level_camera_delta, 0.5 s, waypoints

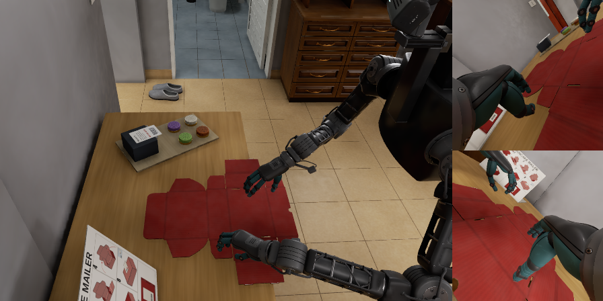R 172 954 871, -27 96 -6, -86 -27 -44, 96, tips 15 -8 124, 21 102 125, 4 102 126, -12 103 122. L 64 951 615, -40 90 14, 73 41 -55, 34, tips 16 -28 122, 21 -71 124, 5 -83 125, -12 -80 122. Base. Camera 1017, 3 66 75, 100 -5 0

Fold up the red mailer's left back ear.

R500500500500500500499t500500500i500500500m500500500r500500500 L472499496501533527516t500514502i500491501m499504500r500500500 B500500500
